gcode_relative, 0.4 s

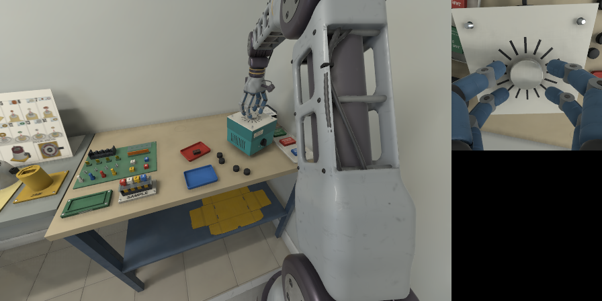R 920 -171 180, 0 0 -100, -33 94 0, 46, tips 18 -31 146, 18 31 146, -18 31 146, -18 -31 146. Base. Head -19 39. Camera 321 162 503, 74 -26 -63, -33 -94 0

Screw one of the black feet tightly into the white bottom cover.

G91 G1 X-31.0 Y14.2 Z6.1 A0.0 B-0.1 C-29.4 S46.8
M100 (index) 0.0 -0.3 1.0
